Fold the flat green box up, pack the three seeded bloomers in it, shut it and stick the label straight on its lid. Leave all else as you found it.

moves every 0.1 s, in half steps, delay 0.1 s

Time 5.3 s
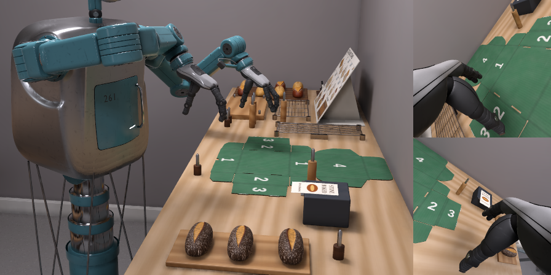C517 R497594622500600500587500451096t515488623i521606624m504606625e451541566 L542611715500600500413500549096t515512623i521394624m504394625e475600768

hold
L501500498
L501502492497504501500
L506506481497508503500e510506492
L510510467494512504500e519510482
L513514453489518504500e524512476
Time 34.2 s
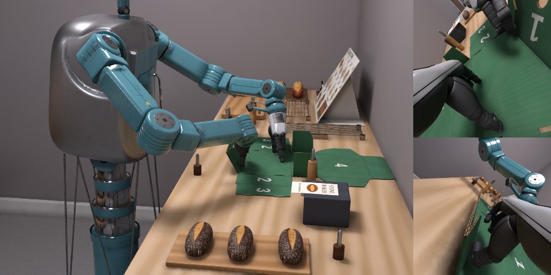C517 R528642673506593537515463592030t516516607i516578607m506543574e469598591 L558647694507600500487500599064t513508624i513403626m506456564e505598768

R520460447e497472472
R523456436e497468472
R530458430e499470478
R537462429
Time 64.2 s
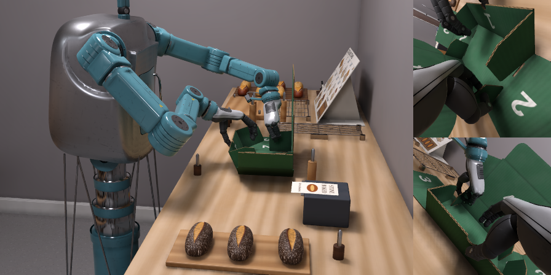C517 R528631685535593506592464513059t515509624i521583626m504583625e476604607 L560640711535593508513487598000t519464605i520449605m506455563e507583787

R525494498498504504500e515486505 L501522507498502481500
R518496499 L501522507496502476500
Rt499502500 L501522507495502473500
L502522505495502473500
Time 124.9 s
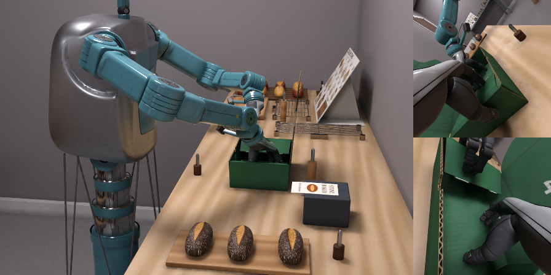C517 R541646643501600500577499563073t515500624i520589625m504586624e473575581 L537633681518596479517518597058t515490625i521417625m504416626e503596777

Rm500503501 L504504500
Rt500507501i501498500m500502501
Rt501510501i500496500m500501501
Rt501512501i500495500
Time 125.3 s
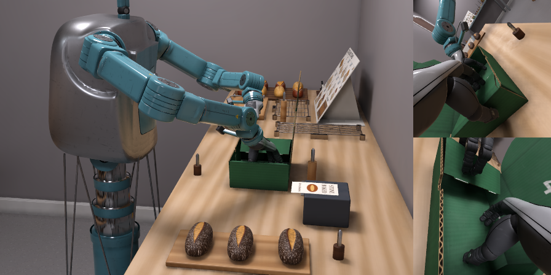C517 R541646643501600501577499563072t515500624i521589626m504586625e473575580 L537633681518596479517518597058t515490625i521417625m504416625e503597777

hold
Rt501511500m500501500
Ri501496500 L503504497503500499500t500497500m500503500
L506510496506500496500t500495500i501500500m500505500
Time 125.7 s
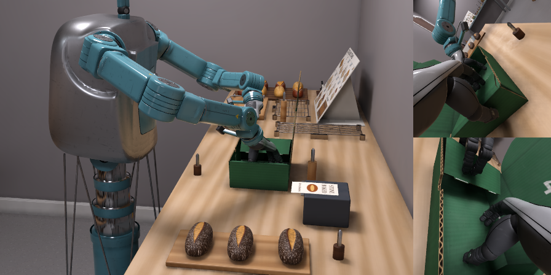C517 R541646643501600501577499563072t515500624i520589625m504586625e473575580 L537633681518596479517518597058t515490625i521417625m504416625e503596777

Rt501509501i501497500 L506514496507500494500i500499500m500505500
Rt501507501m500501501 L504516500507498494500t500501500m500505500
Rt500506501i500498501 L504518502510498493500t500494500i499505500m500501500
Rt500505501m500502501 L504518502510500493500i500505500m500501500
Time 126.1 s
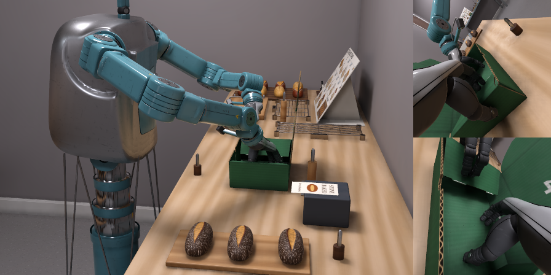C517 R541646643501600501577499563073t515500624i521589625m504586624e473575581 L538635681523596484517513598054t515488625i521416625m504421625e504596776

L504516502508500493500
Ri501499500 L503518503508500493500t500494499i500505499m500503499
Rt501509501i501497500m500501501 L503518503510500493500i500505499
Rt501511501i501496500 L503518503510498493500t500495500i500505500m500503500
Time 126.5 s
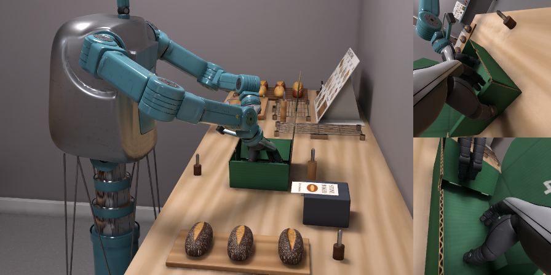C517 R541646643501600501577499563072t514500624i520588626m504586625e473575580 L538638682528595490518505598045t515482624i521421625m504423625e504596775

L503520503507498494500t501496499i500505500m500503500
Rm500501500 L503522503503500497500t501495499m500503500
Rt501510500 L505520504503500499500t501495499i500504500m500503500
Ri500497500 L504516506t500495500i500504500m500503500
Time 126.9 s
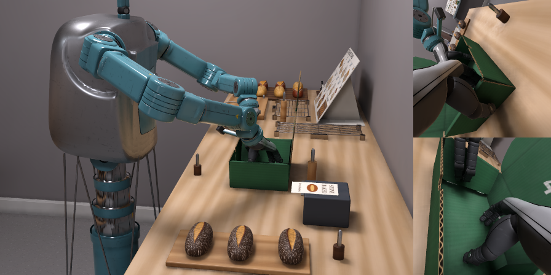C517 R541646643501600501577499563072t515500624i521588625m504586625e473575580 L538642683531595494517501598037t515478623i521425625m504427625e503597775

Rt501509501 L504512506t500495500i500505500m500503500
Rt501507501i500498500m500501501 L504510506t500494499i500506499m500504499
Rt501506501 L506510507t500493499i500507499m500504500
Rt501506501m500502501 L506508507t500493499i500507499m500504500
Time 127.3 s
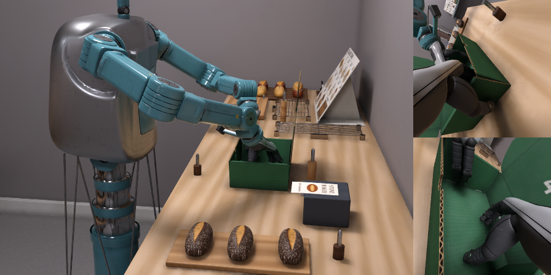C517 R541646643501600501577499563072t515500624i520588625m504587624e473575581 L538643684532595494517500599027t515472623i521430625m504430624e503598776

Rt501505501i501499501 L504504506t500493499i500507499m500504500
L505506509t501493499i500509499m500505499
Ri501500500 L506508511t501492498i500511498m500507498
Rt500506501i500498500 L506508511t501491498i500512497
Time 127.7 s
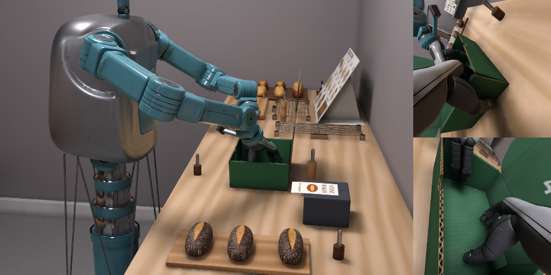C517 R541646643501600501577499563072t515500624i521589626m504587625e473575580 L538643685532595494517501598023t515469623i521430625m504431625e502598777

Rt501509501i500496500m500500501 Li500513497m500508498
L506508511t501491497i500514496m500509497
Lt501490497
Lt501489497i499515496m501510497
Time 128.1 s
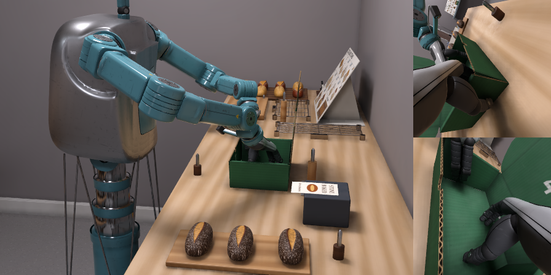C517 R541646643501600501577499563072t515500624i521588625m504587625e473575581 L538643685532595493517501598022t515467623i521430625m504431625e502598777

Li499516496
Lt501488496m501511496
Lt501487496i500517495
Lt501487495i500518495m500512496
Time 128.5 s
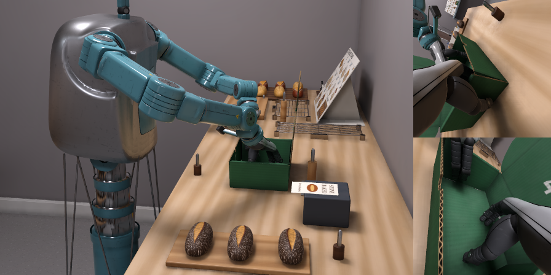C517 R541646643501600500577499564072t515500624i521588625m504587625e473575581 L538643685532595493518501598021t515467623i520430625m504431625e502598777

Lt502486495
Lt502486495i500517495m500511496
L506508507t502486495i500516495
Lt502483494i499517494m501511496
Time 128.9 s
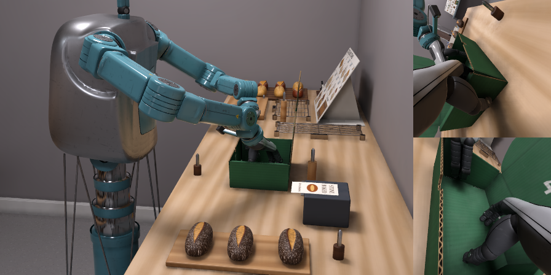C517 R541646643501600500577499564072t515500624i521588625m504586625e473575581 L539644686532595494517501598013t516464622i521435624m504436624e502598778

Li499516495
L503508503m500510497
Lt502485494i500512496m500508497
L503506499i500512496m500508497
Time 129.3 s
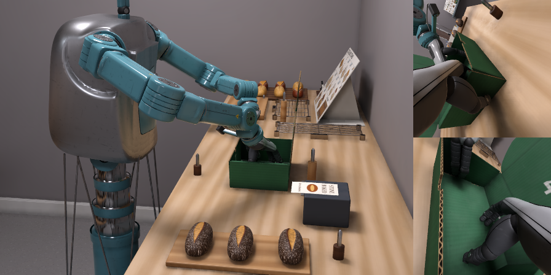C517 R541646643501600500577499563072t515500624i521588625m504586625e473575581 L539644687532595494517500599004t515460621i520441623m504441623e502598778

Lt502485494m500508497
Lt502484494i499512496m500509497
hold
Lt502483493i500513495m501509496
R492510494
R491476496
R504454524506488496500m500499500
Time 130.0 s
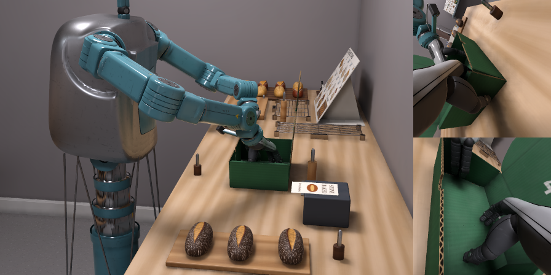C517 R540646643500600500577500564066t515506625i521586626m504588625e472574580 L539644686532595494517500599004t515461622i522443624m505442623e502598778

R523444561517474488500t500497500i500504500m500502500
R531454582523464484500t499496499
R530460579523466484500 L502508501
R516478547514480489500
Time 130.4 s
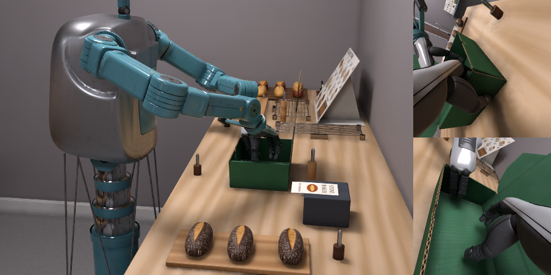C517 R545635656507599513563486576068t515505625i521589626m504589626e477574584 L539644686531595494517500599004t515461622i522443624m505442623e502598778

Rt500499500
hold
R500500500 L500500500
hold
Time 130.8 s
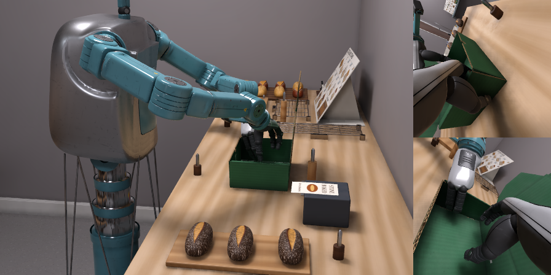C517 R546633660510598517558480579070t515504624i521589626m504589626e477575585 L539644686532595494517500599004t515461622i522443624m505442623e502598778

hold
Lt502482493m500510496
hold
R502500505501498498500 Lt502485495i498511496m500509496
R514482542510482492500 L503504499t501490497i499507498m500507497
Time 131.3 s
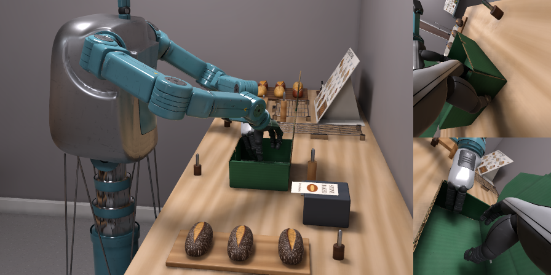C517 R546633661510598517557480579070t515504624i521589626m504589626e477575585 L539644686531595495517500599004t516462622i521443624m505442624e502597778

R527462580520466485500 L502508501499502502500
R526462582522466486500 L502508501t502488496i500508497
R517474558516476490500 Lt502485494i499510496m500508496
R509486528510488493500 Lt502482493i499511495m500509495
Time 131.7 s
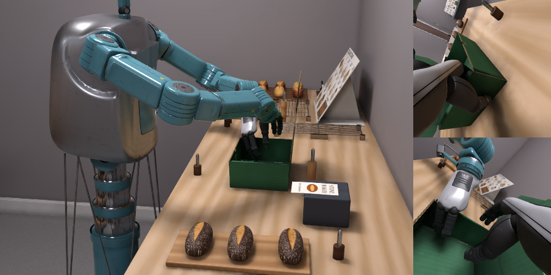C517 R551625676513593533537464586070t515504624i521589626m504589626e483581594 L539644686531595494518501598004t516462622i521443624m505443623e502597778

R504496511 Lt502481493i499512495
Li499513495m500510495
Lt503480492
hold
hold
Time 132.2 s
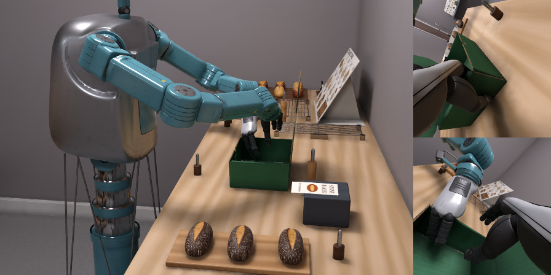C517 R551625678514593535535462586070t515504624i521589626m504589626e483582595 L539644686531595494518501598004t515462623i520443624m505443623e502597778

hold
R500500500
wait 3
Rt503502501i501503500
Rt528518500i501514497m500509501
Rt551543488i503529491m500527499
Rt551565470i505545477m500547489
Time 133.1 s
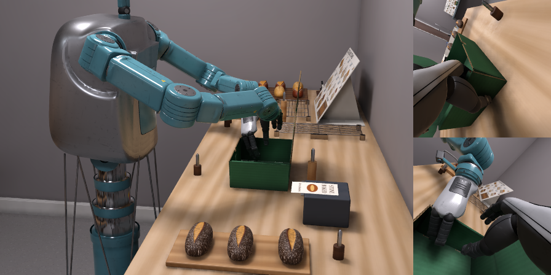C517 R551625678514593535535462586067t544521624i522604623m504601627e483582595 L539644686531595494518501598004t515462623i520443624m505443623e502597778

Rt522574456i504537477m500550478
R500500500500498500500t493561458m500534479
R497498503500498500500t482538473i501509491
R502500501t485516490i501504495m500506494
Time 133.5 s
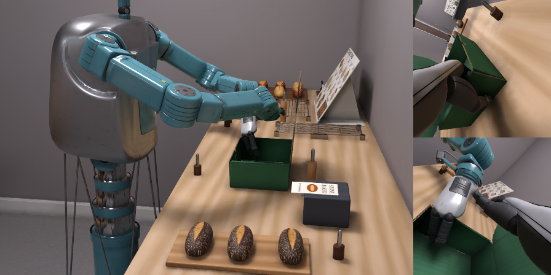C517 R551625678514593535534462586032t563599576i526641600m504651605e483582595 L539644686531595494518501598004t515462623i520443624m505443623e502597778

hold
R504508506502500501500t497501500 Lt502483494i500511495
R507522514506498501500 Lt502485495i500510496
R511540525513494501500 Lt502486495
